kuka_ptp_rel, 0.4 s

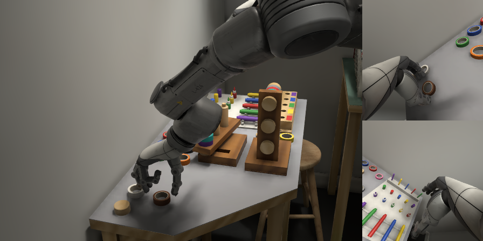R joints 50 74 -20 118 -110 92 -134, 546 -292 245, 0 0 -100, 100 0 0, 104, tips 9 -10 133, 25 112 135, 7 113 135, -11 113 131. L joints 99 73 -123 100 -120 28 -109, 630 351 35, 0 0 -100, -100 0 0, 53, tips 13 -16 134, 26 -85 135, 7 -85 136, -11 -44 71. Torso joints 660. Base. Camera 317 1044 558, 31 -85 -42, -95 -32 -5

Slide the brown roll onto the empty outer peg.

L: PTP_REL {A1 -0.37, A2 -0.21, A3 0.23, A4 -0.12, A5 -0.38, A6 0.03, A7 0.36}
L: GRIP(51.7)
L: SET_thumb({thumb_x 0.5, thumb_y -1.3, thumb_z 0.0})
L: SET_index({index_x -0.5, index_y 1.5, index_z 0.5})
L: SET_middle({middle_x 0.0, middle_y 2.0, middle_z 0.0})
